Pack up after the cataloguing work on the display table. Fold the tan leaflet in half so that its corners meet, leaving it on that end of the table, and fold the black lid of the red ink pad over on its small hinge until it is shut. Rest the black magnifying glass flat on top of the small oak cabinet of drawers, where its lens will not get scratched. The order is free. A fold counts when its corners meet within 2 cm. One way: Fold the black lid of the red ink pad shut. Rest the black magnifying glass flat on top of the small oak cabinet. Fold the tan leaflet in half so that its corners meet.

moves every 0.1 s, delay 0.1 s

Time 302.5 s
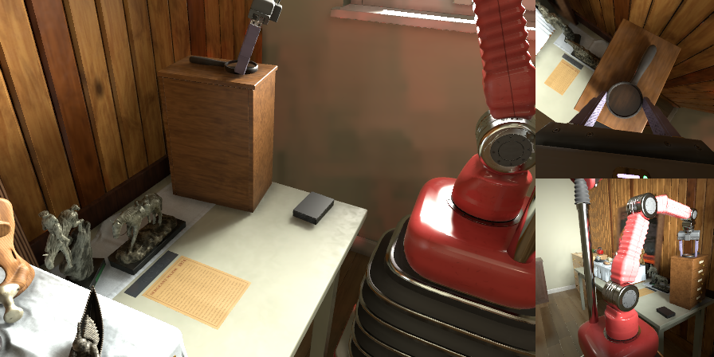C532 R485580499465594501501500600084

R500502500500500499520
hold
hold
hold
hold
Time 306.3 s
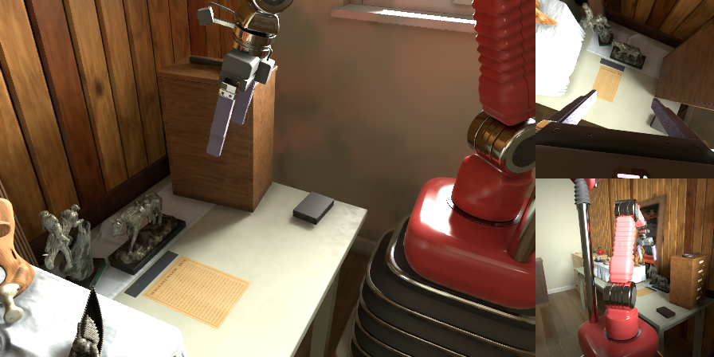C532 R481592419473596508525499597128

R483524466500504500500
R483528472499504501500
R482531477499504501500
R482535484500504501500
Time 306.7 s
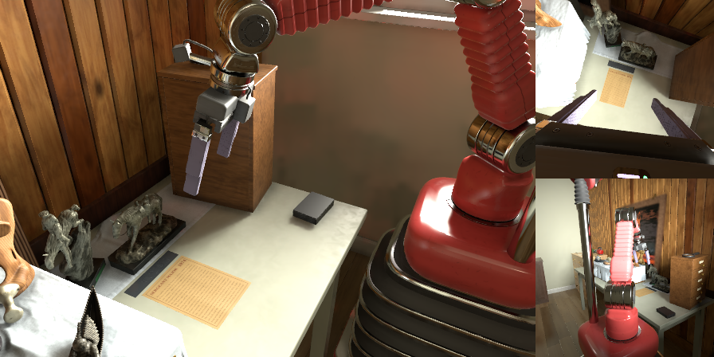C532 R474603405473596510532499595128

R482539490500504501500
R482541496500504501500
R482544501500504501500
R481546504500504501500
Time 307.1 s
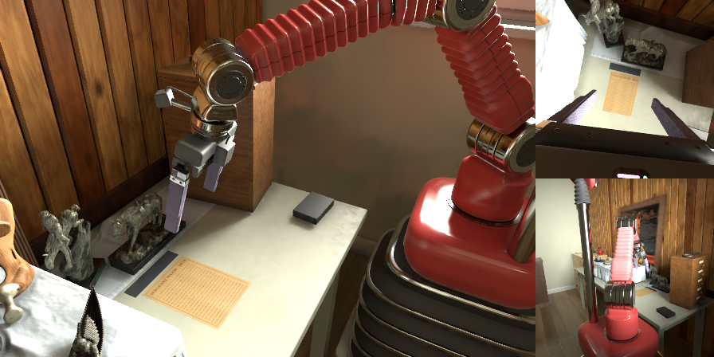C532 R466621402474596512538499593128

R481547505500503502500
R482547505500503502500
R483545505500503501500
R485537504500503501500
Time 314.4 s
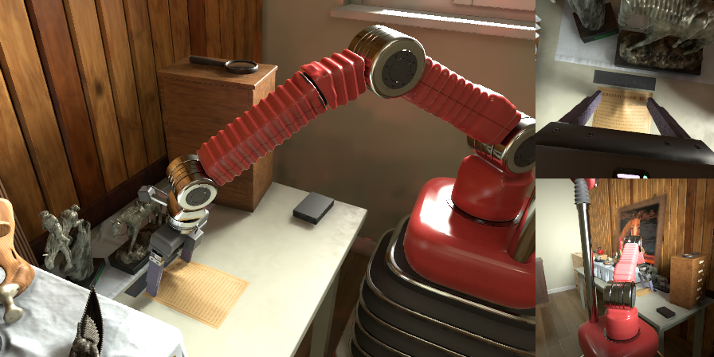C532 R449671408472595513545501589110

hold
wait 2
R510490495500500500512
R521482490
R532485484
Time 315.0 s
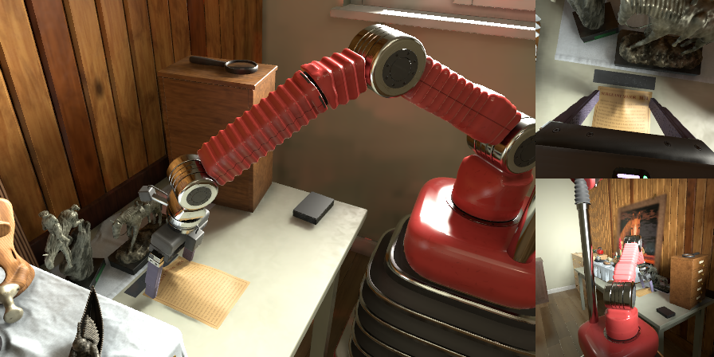C532 R451670408472595513545501589116

R540496481
R537501481501500500500
R529502486
R518505491
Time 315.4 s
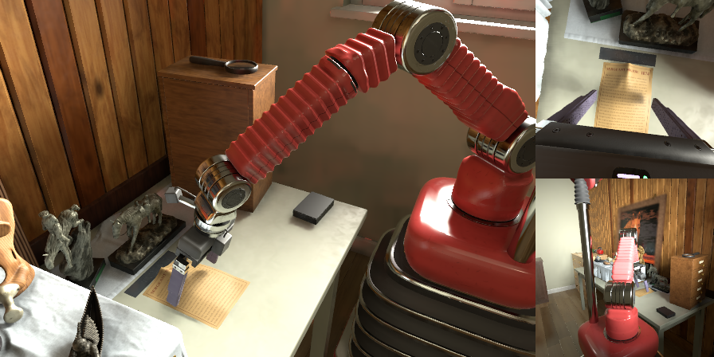C532 R465666400472595513545501589128

R509508496
R504512498
R503512499
R502507499
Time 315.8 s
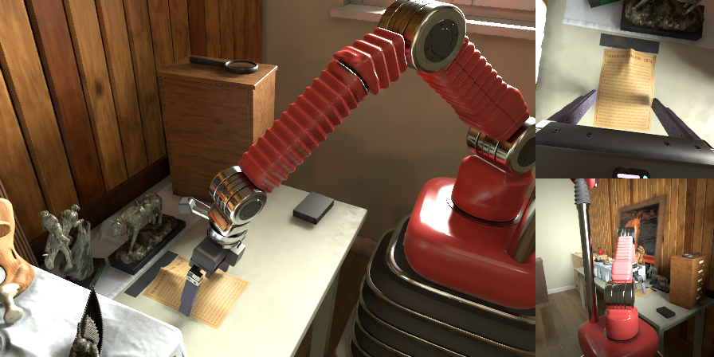C532 R471670397472595513545501589128

hold
hold
R501502500499500500490
R501502500499500500490
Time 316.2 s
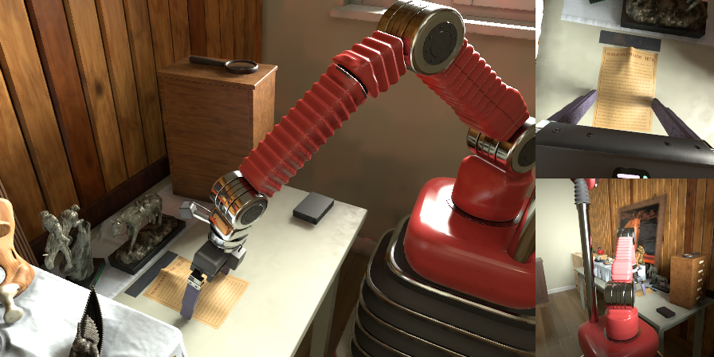C532 R471671397472595513545501589128

R501502500500500499490
R500502500500500500490
R500502500499500500490
R500502500500500500490
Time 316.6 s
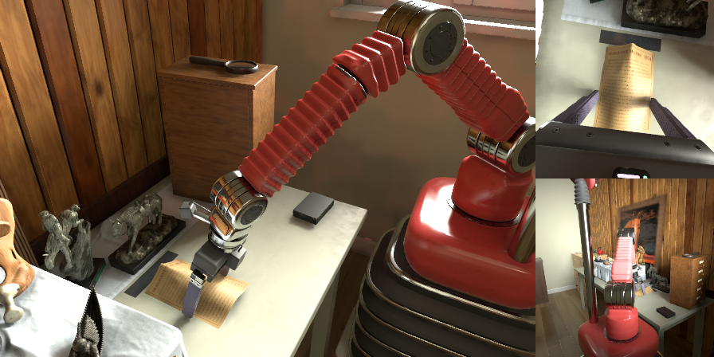C532 R471671397472595513545501589118

R500502501500500500490
hold
R501502500500500500490
R501502500500500500490
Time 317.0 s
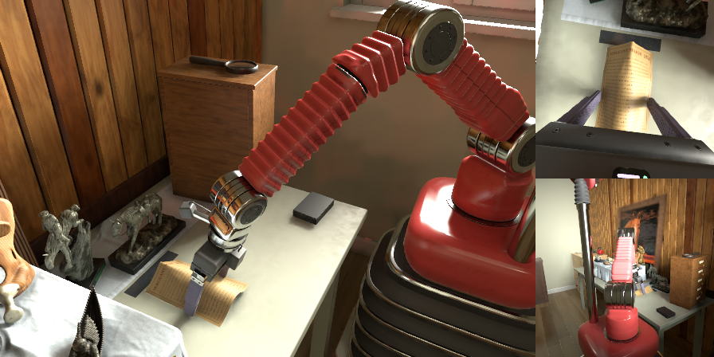C532 R471671397472595513545501589108

R501502500499500500490
R501502500499501500490
hold
R500502500500500500495
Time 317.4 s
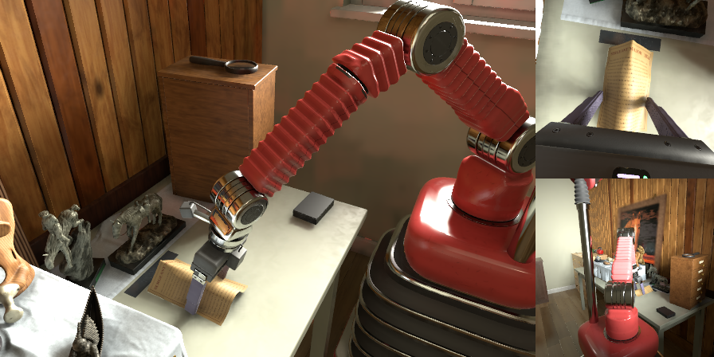C532 R471671397472595513545501589099

hold
hold
R500502501499500500490
R500500501500500500490
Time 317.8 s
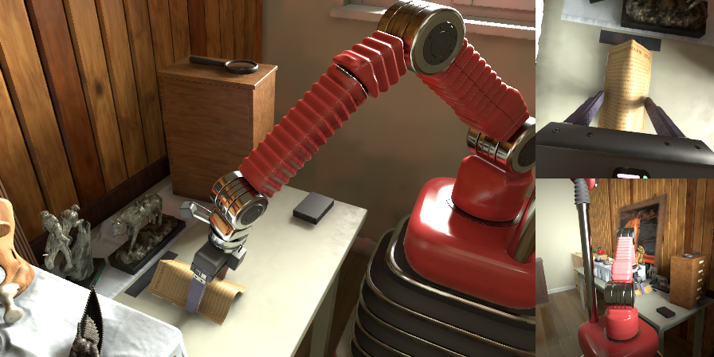C532 R471671397472595513545501589091

R500499500500500500490
R500498500500500500490
R500497500500500500490
R500497500500500500490
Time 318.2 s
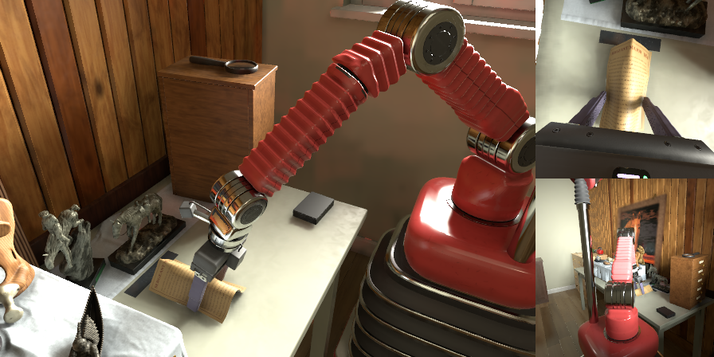C532 R471671397472595513545501589085

R500497500500500500490
R500497500500500500490
R500497500500500500490
R500498500500500500490
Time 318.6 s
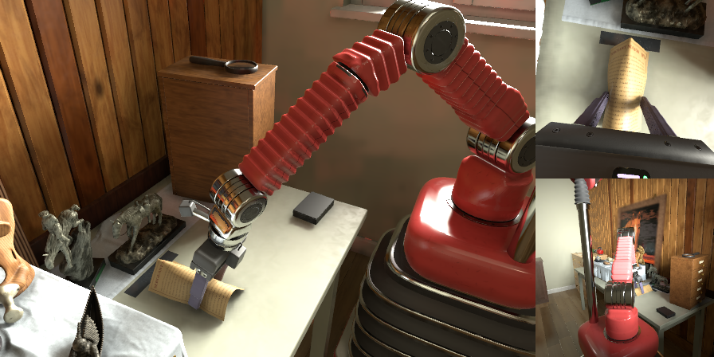C532 R471670397472595513545501589070

R500499500500500500490
R501499500500500500490
R501499500500500500490
R500499500500500500490
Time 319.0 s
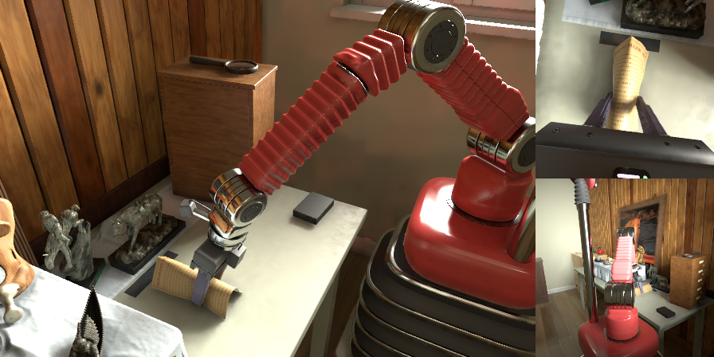C532 R471670397472595513545501589050

R500499500500500500490
R500499500500500500490
R500499500500500500490
R500499500500500500490
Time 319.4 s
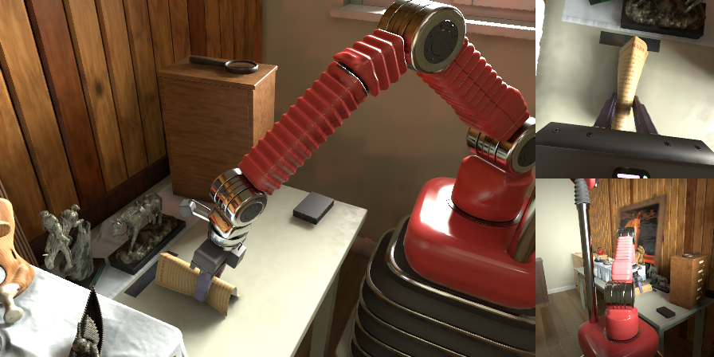C532 R471670397472595513545501589030

R500498500500500500490
hold
R500499500500500500497
hold
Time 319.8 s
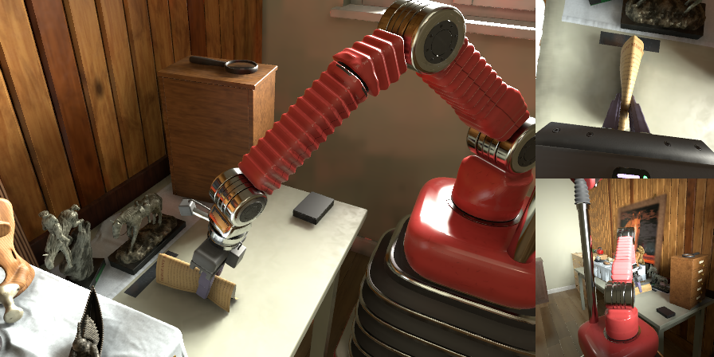C532 R471670397472595513545501589014

hold
hold
R501494500
R501490500
R500491499500500500503
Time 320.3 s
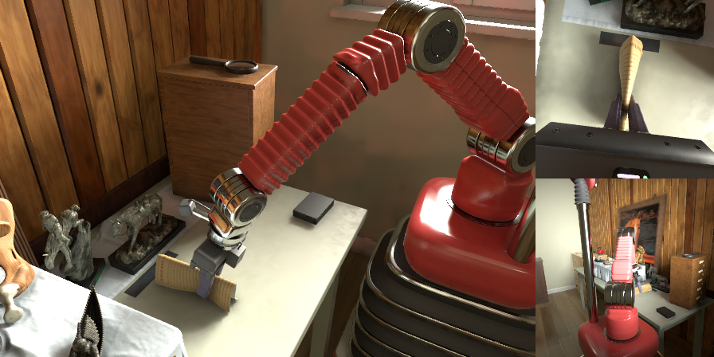C532 R471670397472595513545501589014

hold
hold
hold
R501499500500500500503
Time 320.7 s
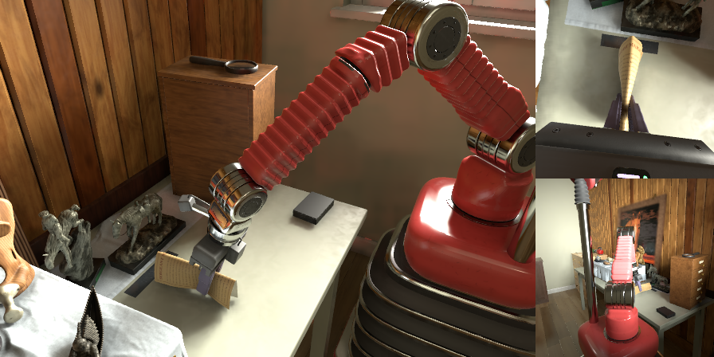C532 R471668397472595513545501589014

R501499500500500500497
R500499500
hold
R500499501500500500496
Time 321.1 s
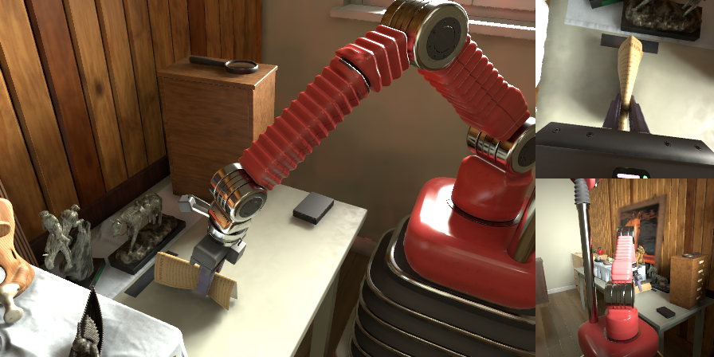C532 R471668397472595513545501589014

hold
R500499500500500500503
hold
R501499499500500500494
R501498500500500500494
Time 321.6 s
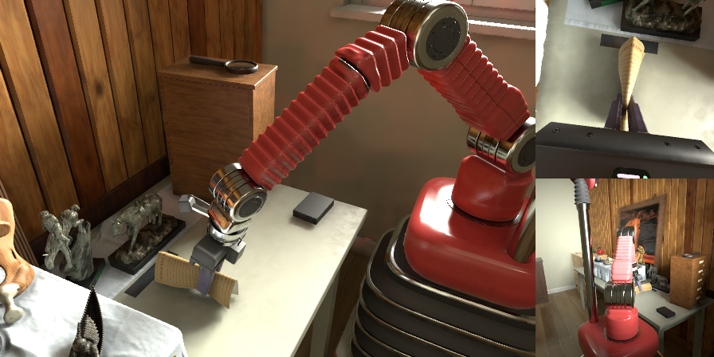C532 R471668397472595513545501589013

R500498500500500500492
R500499500500500500492
R500499500500500500492
hold
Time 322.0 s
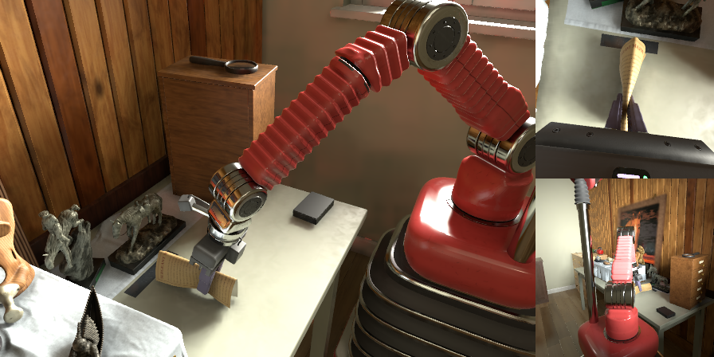C532 R471668397472595513545501589008

R500499500500500500495
hold
hold
hold
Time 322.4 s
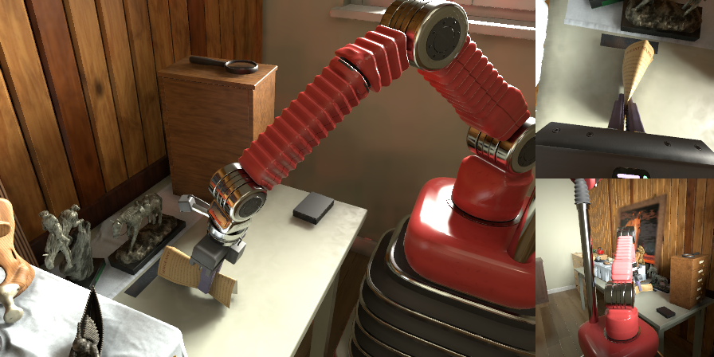C532 R471668397472595513545500589005

hold
hold
R500500500
R500501500
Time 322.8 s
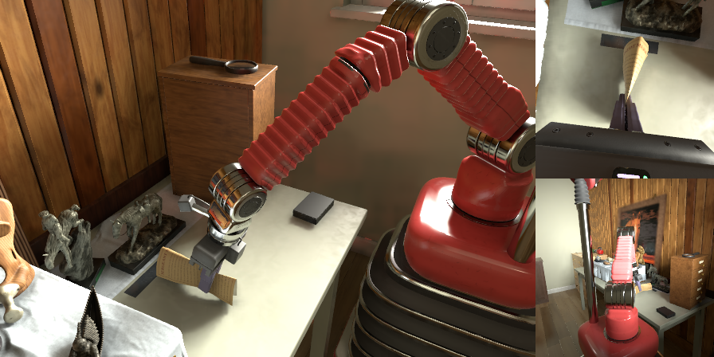C532 R471668397472595513545500589002

R500503500
R500503500
R501502500500500500540
R501500500500500500540
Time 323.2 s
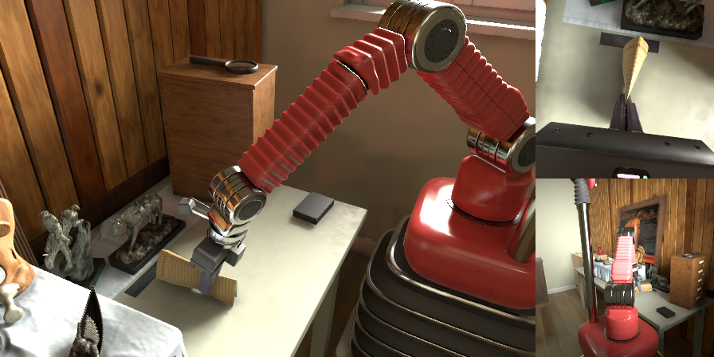C532 R471669397473595513545500589002

R500499500500500500540
R500499500500500501540
R500499500500500501540
R500499500500500500540
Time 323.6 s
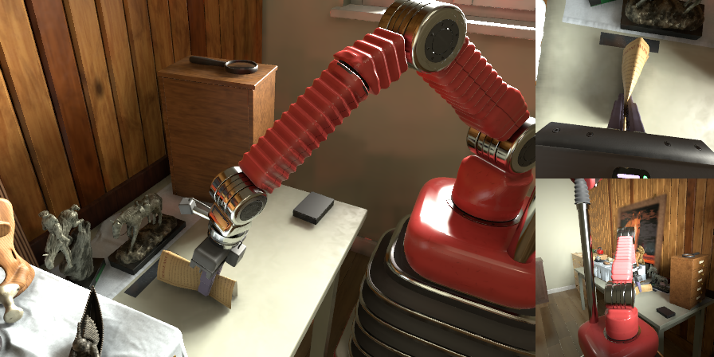C532 R471669397472595513545501589010

R500499500500500500540
R501499500500500500540
R501498500500500500540
R500498500500500500540
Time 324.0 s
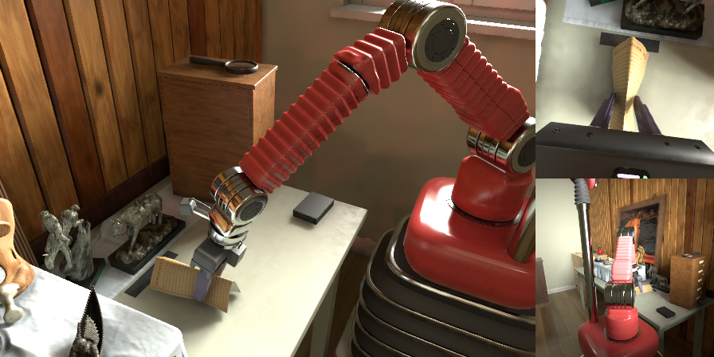C532 R471669397472595513545501589046

R500499500500500500540
R500499500500500500536
hold
hold
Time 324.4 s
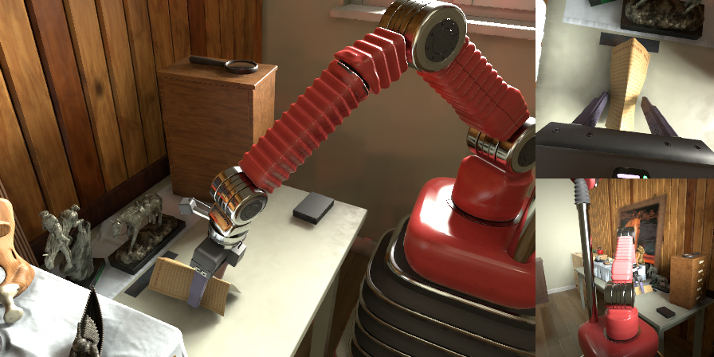C532 R471669397472595513545501589082

hold
hold
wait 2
R504490498
R509482495500500500472
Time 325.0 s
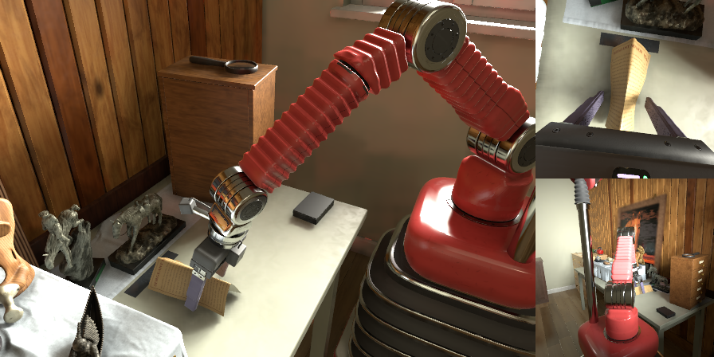C532 R471669397472595513545501589096

R515481491
R520485489500501500460
R519490489500502500460
R515494492500501500460
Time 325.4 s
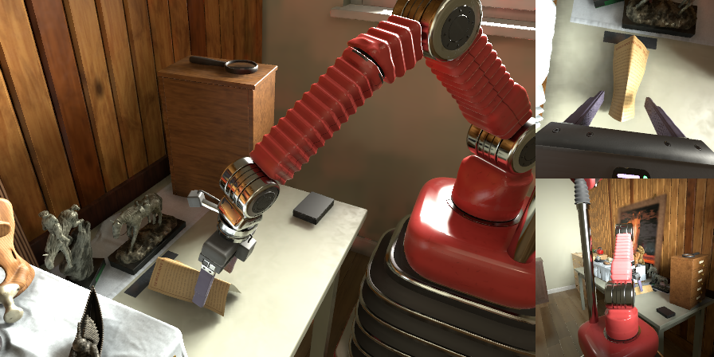C532 R477663394472595513546501589090

R508497496
hold
hold
R500499500500500499460
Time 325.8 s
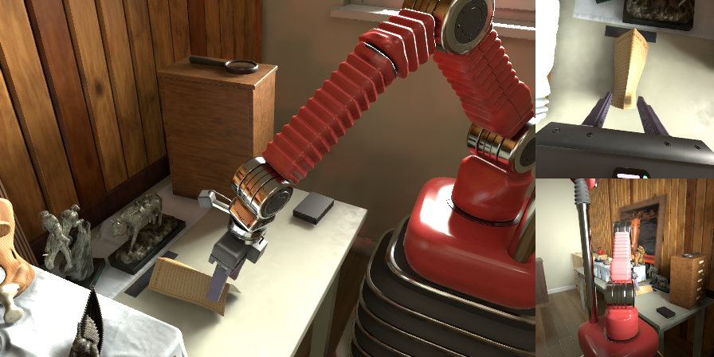C532 R481661392472595514546501589054

R501499500500500499460
R501499500500500500460
R500499500
hold
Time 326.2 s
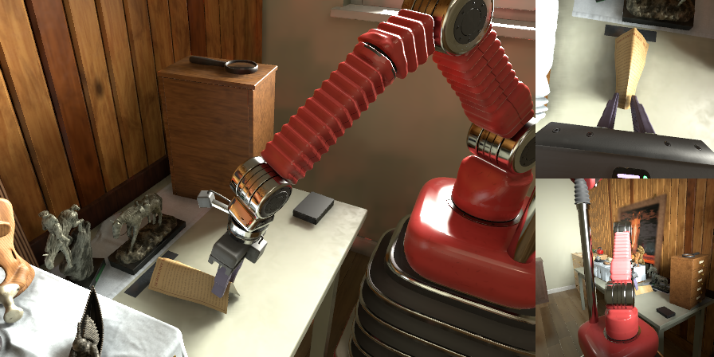C532 R481661392472595514547501589023

hold
hold
hold
R500499500500500500540
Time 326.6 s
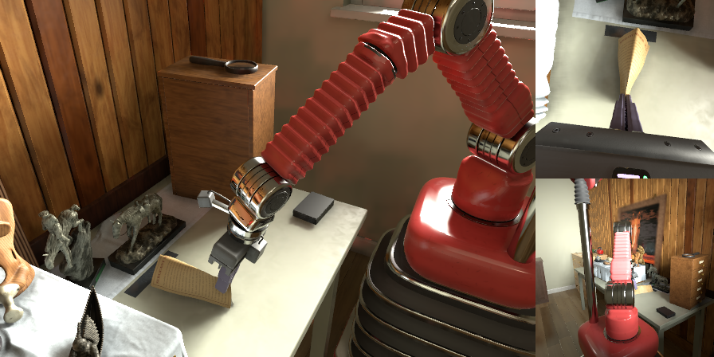C532 R481661392472595514546501589002

R500499500500500500540
R500499500500500500540
R501499500500500500540
R501499500500500500537
hold
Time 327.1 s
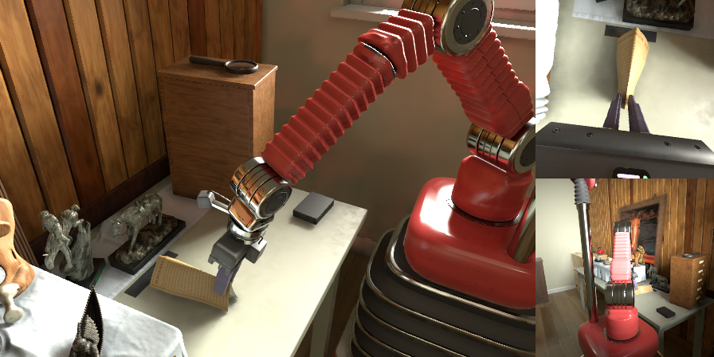C532 R481661392472595514547501589020

hold
hold
hold
hold
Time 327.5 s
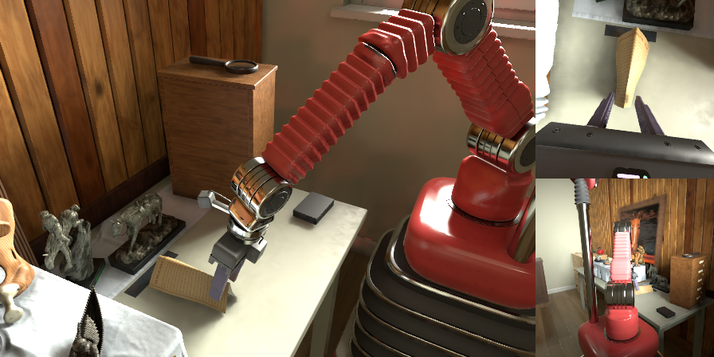C532 R481661392472595514546501589048

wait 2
R489499505
R478499511
R470500516
R466499517
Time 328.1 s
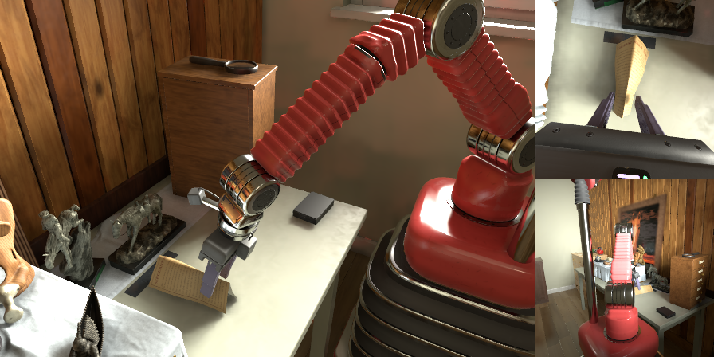C532 R475662395473595514546501589048

R465500518
R466499517
R472499514
R481499510
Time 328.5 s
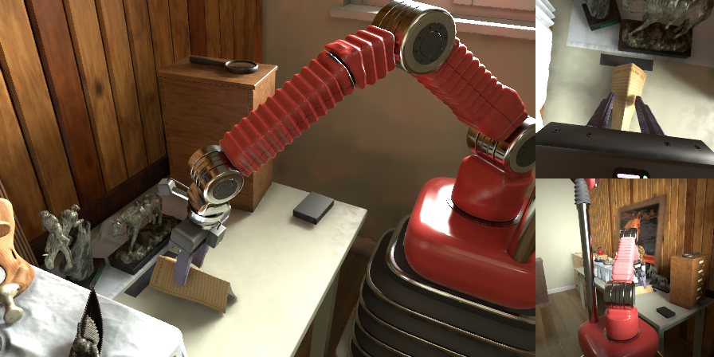C532 R460662403473595514547501588048

R490499505
R497499501
hold
R501499500500500500460
R500498500500500500460
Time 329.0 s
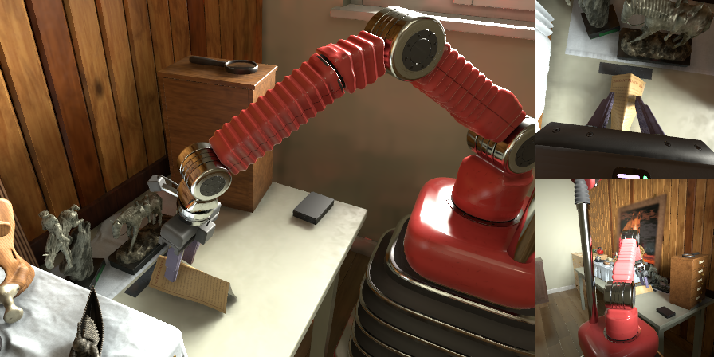C532 R456662405472595514547501589048

R500499500500500500460
hold
hold
R500498500500500500461
hold
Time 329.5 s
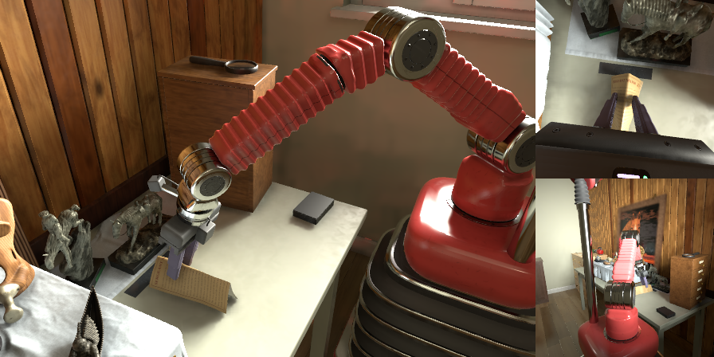C532 R456662405473595514546501589030

hold
R501499499
hold
hold
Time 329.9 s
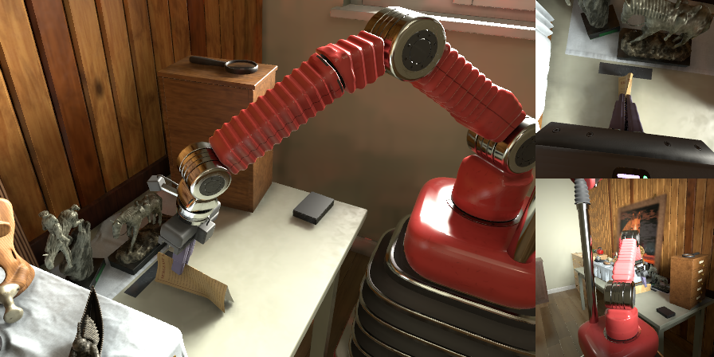C532 R456662405473595514547501589002

hold
R500499500500500500540
R500499500500500500540
R500499500500500500540
R500499500500500500540
R500499500500500500540
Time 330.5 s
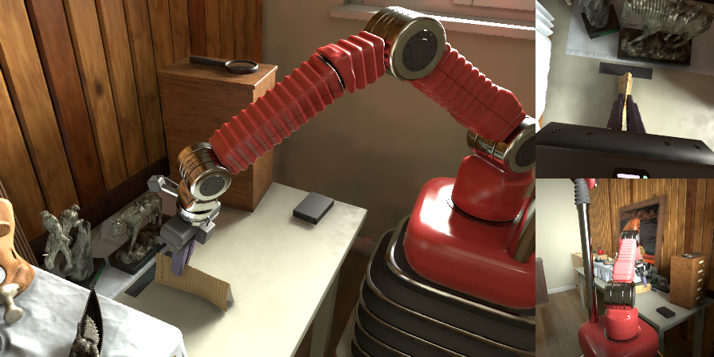C532 R456662404473595514546501589012

hold
hold
hold
hold
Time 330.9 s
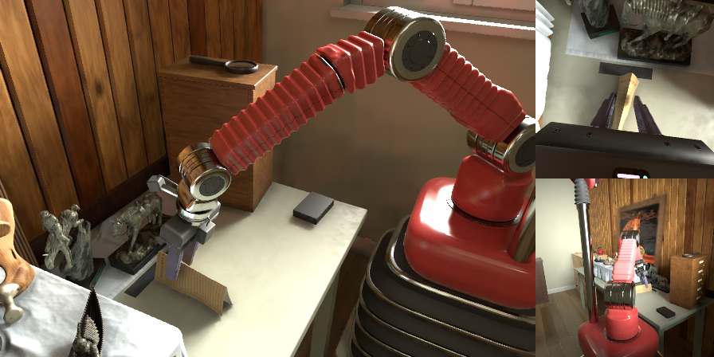C532 R456662405473595514546501589044

hold
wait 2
R490497506
R479496511500500500503
R477496512
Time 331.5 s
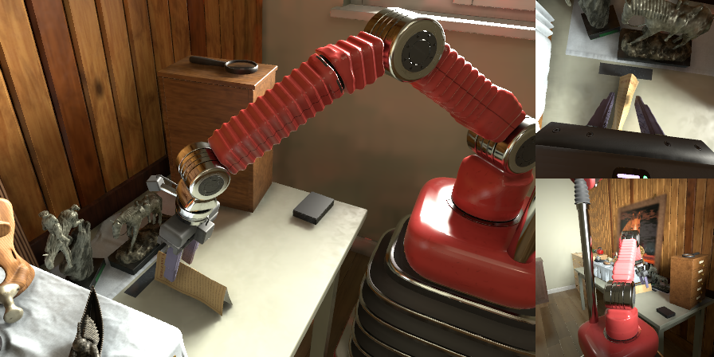C532 R455662405473595514546501589048

R481496510
R489497506
hold
hold
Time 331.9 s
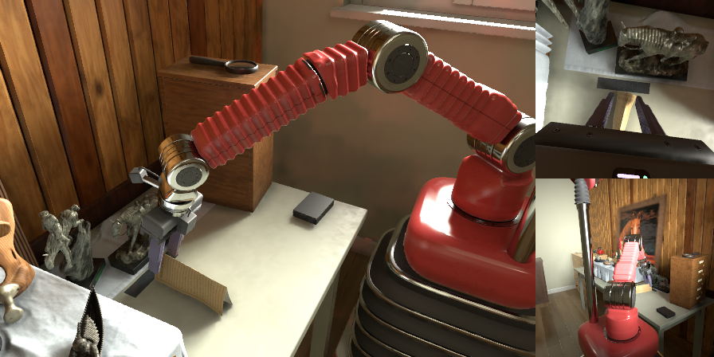C532 R447661410473595514546500589051

R500498500500500501460
R500498500500500501460
R500498499500500500460
hold
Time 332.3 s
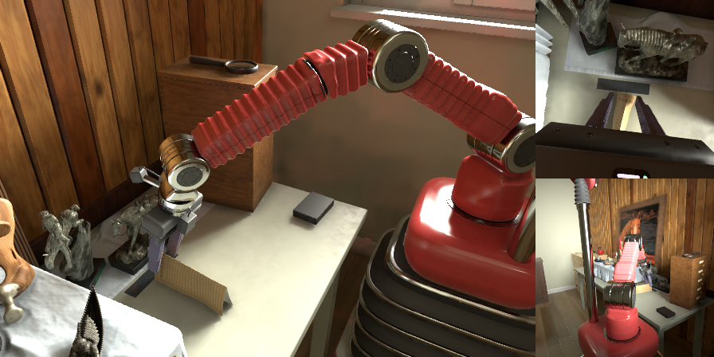C532 R446661410472595514546501589051

R500499500500500500460
R500499500500500500460
hold
hold
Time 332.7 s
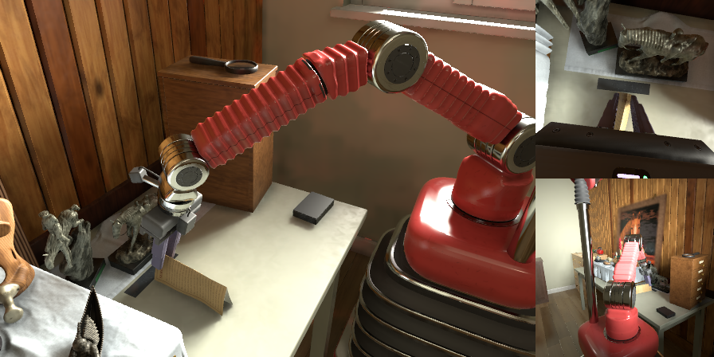C532 R446661410472595514546501589022

hold
hold
hold
hold
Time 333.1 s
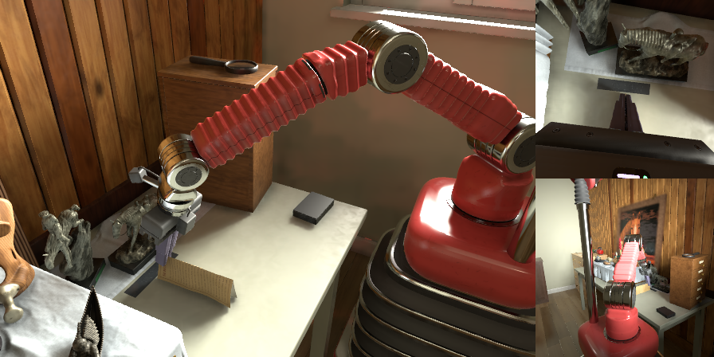C532 R446661410472595514546501589002

R501499500500500500540
R501499500500500500540
R500499500500500500540
R500498500500500500540
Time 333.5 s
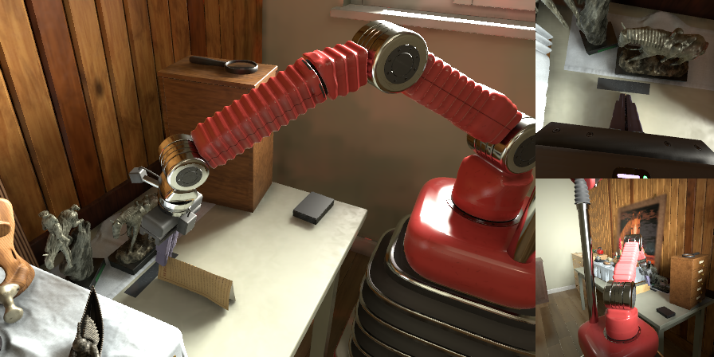C532 R447661410473595514546501589005

R500498500500500500534
hold
hold
hold
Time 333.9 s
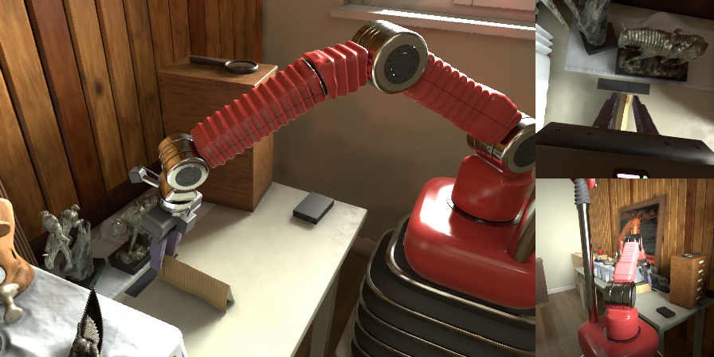C532 R446661410473595514546501589041

hold
hold
R506499497500502500500
R512499494500504500500
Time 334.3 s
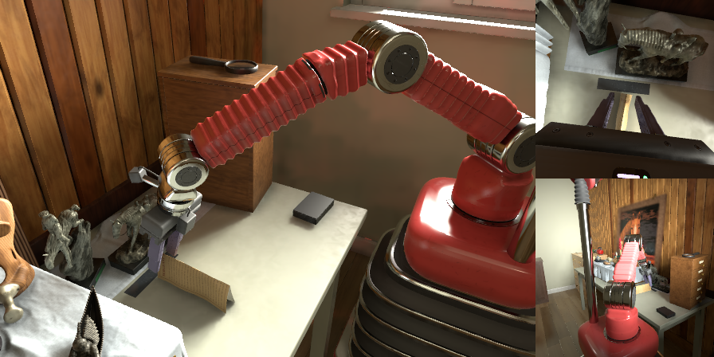C532 R447661410473595514547501588048

R512498493500504500503
R510499495500503500500
R506499497
hold
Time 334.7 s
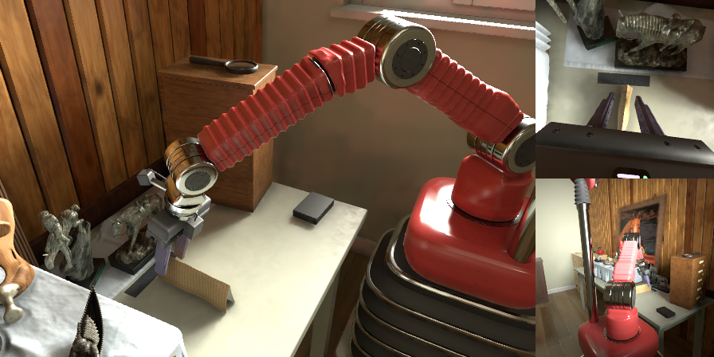C532 R451661407473595515551501586048

hold
R500498500500500500460
R500499500500500500460
R500499500500500500460
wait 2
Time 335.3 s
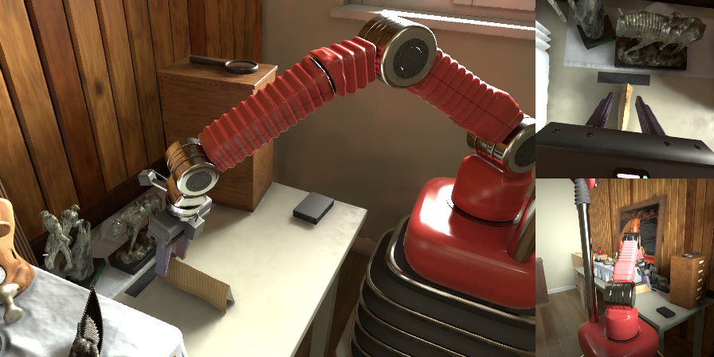C532 R451661407473595515551501586051

R501498500500500500460
R501498500500500500464
hold
hold
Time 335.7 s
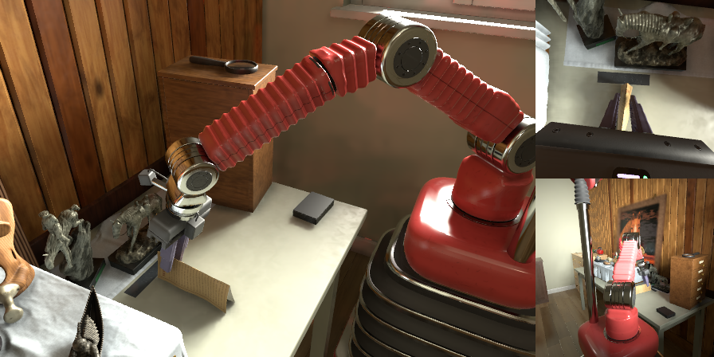C532 R451660407473595515551501586018

R500499500
hold
hold
R500499500500500500538
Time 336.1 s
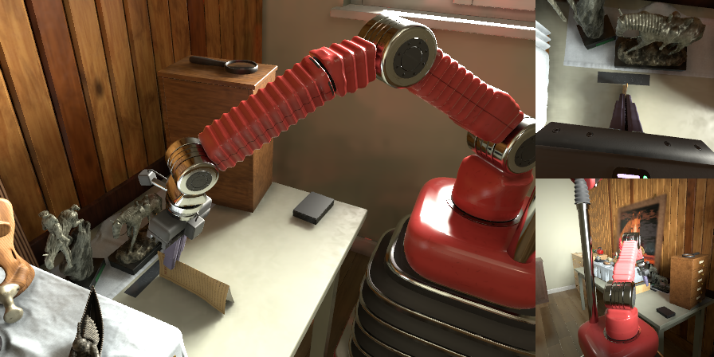C532 R451661407473595515551501586002

hold
hold
hold
hold
